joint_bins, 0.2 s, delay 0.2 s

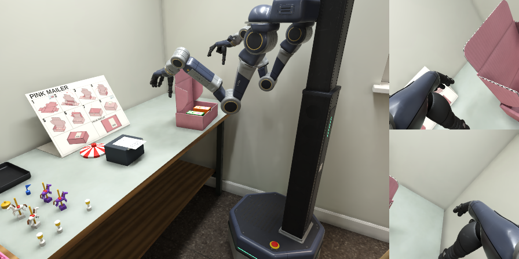R joints 4 32 -17 119 -4 -92 13, 529 -138 1093, 37 0 -93, 93 2 37, 95, tips 15 -8 124, 23 102 125, 6 101 125, -10 40 66, -22 39 60. L joints 1 28 35 107 21 -92 -42, 519 320 1001, 27 -3 -96, -94 20 -27, 96, tips 15 10 124, 21 -102 125, 4 -105 126, -13 -103 122, -28 -101 104. Torso joints 622. Base. Camera -376 1157 1324, 59 -70 -41, -77 -64 -2

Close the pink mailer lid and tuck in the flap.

111 150 125 110 128 114 137 220 128 129 128 128 127 128 128 128 128 128 128 128 128 128 128 147 142 120 98 131 109 95 227 128 127 127 128 129 128 128 131 128 128 131 128 128 130 129 128 128 128 128
